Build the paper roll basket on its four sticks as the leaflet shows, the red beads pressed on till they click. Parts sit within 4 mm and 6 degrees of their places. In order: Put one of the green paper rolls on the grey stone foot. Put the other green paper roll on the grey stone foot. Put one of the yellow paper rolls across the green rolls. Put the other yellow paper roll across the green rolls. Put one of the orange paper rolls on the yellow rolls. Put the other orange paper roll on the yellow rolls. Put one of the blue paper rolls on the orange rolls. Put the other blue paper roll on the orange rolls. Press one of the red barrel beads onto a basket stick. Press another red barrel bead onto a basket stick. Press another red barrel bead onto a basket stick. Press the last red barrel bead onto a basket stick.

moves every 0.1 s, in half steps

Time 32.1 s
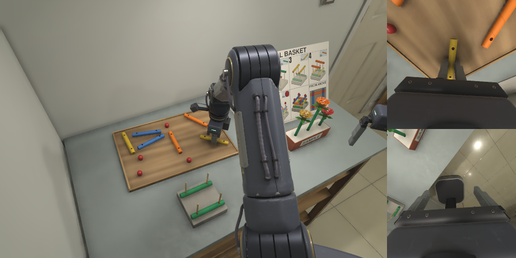C547 R630631363500600500596500472110e647541293 L525683410500600500528500596015e530568356

L501498498500500500496
hold
hold
L499482497
L501464494500502500500
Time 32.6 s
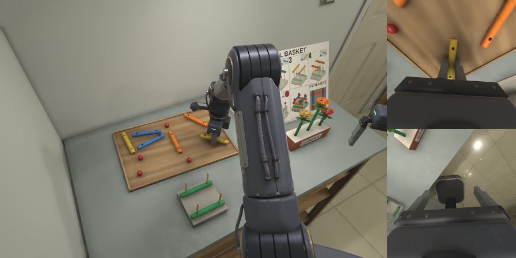C547 R630632363500600500596500472110e647541293 L525681410500600500528500596015e530567355

L499440477500508500500
L496424452500514500500
L495426427500524500500
L494438409499532502500
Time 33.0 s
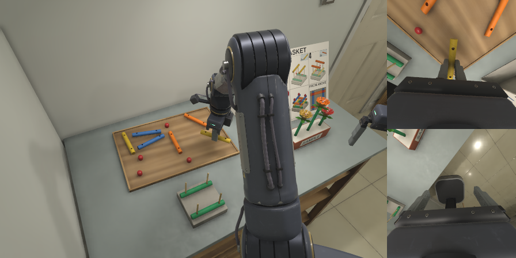C547 R630631363500600500596500472110e647541293 L525666399500600501541499591015e527555344

L493452401499536502500
L492458396498536499500
L492466392498536499500
L493472390497536501500
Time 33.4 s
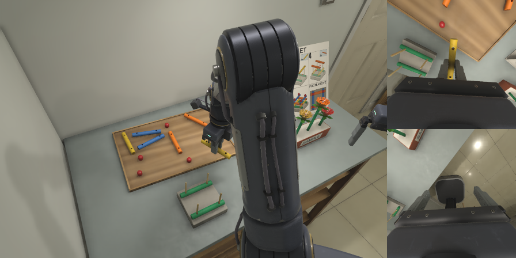C547 R630631363500600500596500472110e647541293 L523658377500600501564499577015e521544324

L491478389499536502500
L490484391500536500500
L493494399498536499500
L495504416497536501500
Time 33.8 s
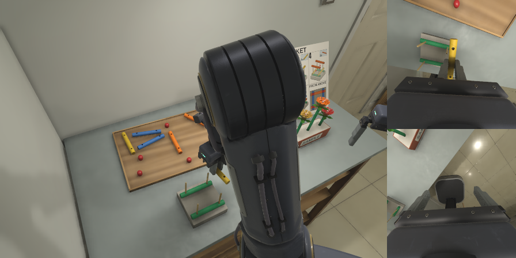C547 R630631363500600500596500472110e647541293 L521656355500600500582500557015e515539304

L497510446497528501500
L497514471500520500500
L499510488500510500500
L500502496
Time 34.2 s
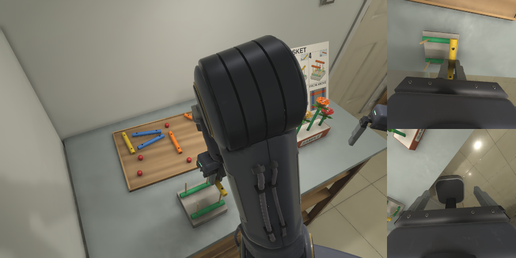C547 R630632363500600500596500472110e647541293 L521658350500600500589500547015e514539300

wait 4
L501500498
L499500497
hold
hold
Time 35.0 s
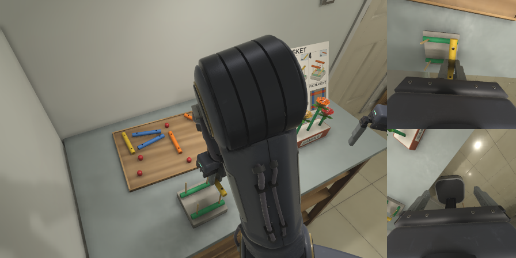C547 R630631363500600500596500472110e647541293 L520659350500600500588500547015e514539301

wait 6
L502502496500502500500
L503504495
L502508496
L501510498
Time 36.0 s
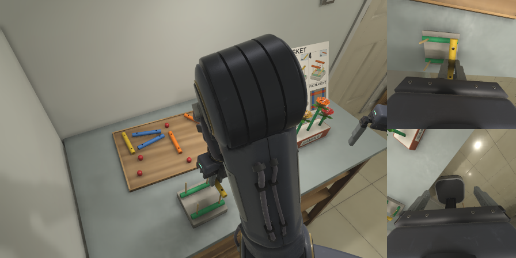C547 R630631363500600500596500472110e647541293 L521660350500600500589500546015e514539302

L501512498
L499516497
L499532497503500499500
L501548498
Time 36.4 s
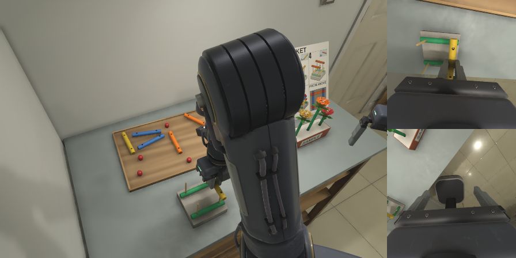C547 R630631363500600500596500472110e647541293 L520664350500600500589500546015e515540307

L501550498
L501544498
L499530497500500500500
L499518497
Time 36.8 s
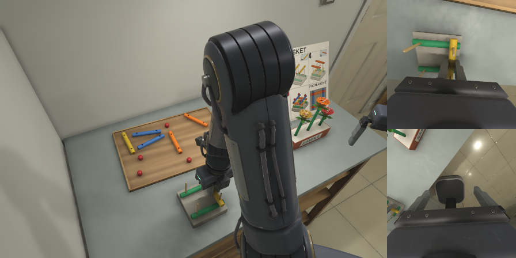C547 R630631363500600500596500472110e647541293 L520674350500600500589500546015e517543319

L501506498
hold
hold
L501500498500500500514
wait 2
